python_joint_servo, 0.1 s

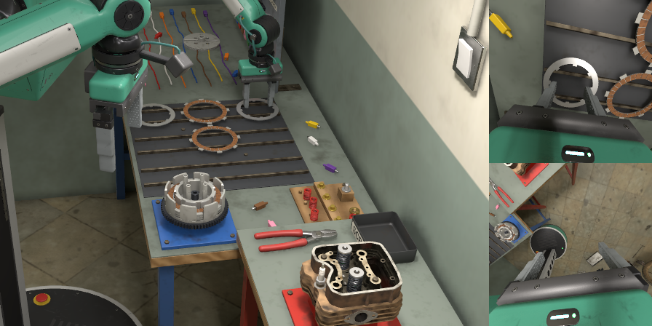R joints 156 82 -132 123 -70 105 -139, 394 -422 503, 0 0 -100, 0 -100 0, 110. L joints 61 76 -104 92 -100 49 -45, 438 553 32, 1 -1 -100, -91 -41 0, 56. Torso joints 769. Base. Camera 728 -1354 1138, -14 82 -56, 98 20 5
right.servo_j([2.724, 1.423, -2.299, 2.155, -1.216, 1.836, -2.420])
right.gripper.move(0.110)
left.servo_j([1.071, 1.329, -1.809, 1.607, -1.751, 0.847, -0.793])
left.gripper.move(0.056)
torso.move(0.769)
base.move(0.000, 0.000, 0.000)

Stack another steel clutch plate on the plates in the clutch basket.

left.servo_j([1.055, 1.312, -1.812, 1.588, -1.753, 0.829, -0.792])
